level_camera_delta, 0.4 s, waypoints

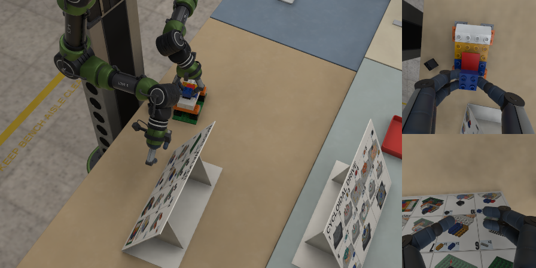R -112 1373 890, 0 100 0, 34 0 94, 44, tips 0 -31 129, 12 30 130, -12 30 130. L -21 1404 1192, -4 100 2, 96 5 -28, 25, tips 0 20 144, 12 -22 147, -12 -22 146. Base. Camera 1536, 2 82 58, 100 -2 0

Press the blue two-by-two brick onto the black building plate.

R500500500500500500501t500500500i500500500m500500500 L500511500500500500485t500470485i500528488m500527488 B500500500
